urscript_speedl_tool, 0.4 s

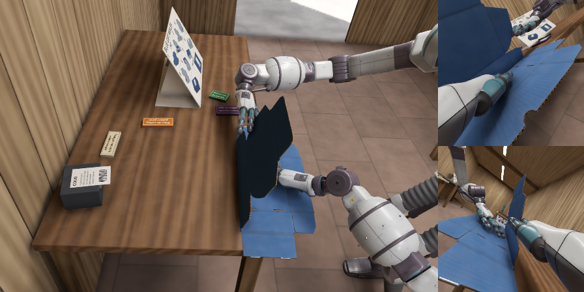R 154 864 1031, -7 84 -54, -11 -54 -83, 35, tips 72 128 92, 39 178 118, 6 190 126. L 272 941 796, -27 96 12, 87 30 -39, 35, tips 72 -128 92, 38 -177 120, 6 -190 125. Base. Camera 1673, 5 67 74, 100 -7 0

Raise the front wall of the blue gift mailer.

speedl(in_tool([-0.087, -0.113, -0.076, -0.09, 0.00, 0.00]), a=5) # right
rq_move(183) # right
set_thumb([0.000, 0.000, 0.000]) # right
set_index([-0.003, -0.004, 0.005]) # right
set_middle([0.000, 0.000, 0.000]) # right
speedl(in_tool([0.000, 0.000, 0.000, 0.00, 0.00, 0.00]), a=5) # left
rq_move(211) # left
set_thumb([0.000, 0.000, 0.000]) # left
set_index([-0.002, -0.002, -0.002]) # left
set_middle([0.000, 0.000, 0.000]) # left
set_base([0.000, 0.000, 0.000])
